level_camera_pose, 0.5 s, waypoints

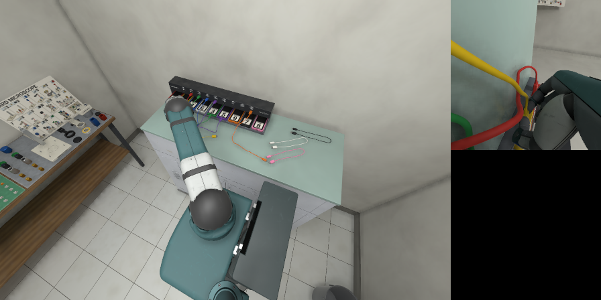R -312 766 895, 28 60 75, -92 -6 39, 1, tips 17 35 106, 18 59 108, 6 44 67. Base. Head -66 55. Camera 784, 0 82 57, 100 0 0
R422691474528560575408494539001t500500500i500500500m500500500 B500500500 E500500

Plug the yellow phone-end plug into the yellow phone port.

R423691476529560575409494540000t503519488i504481487m500501496
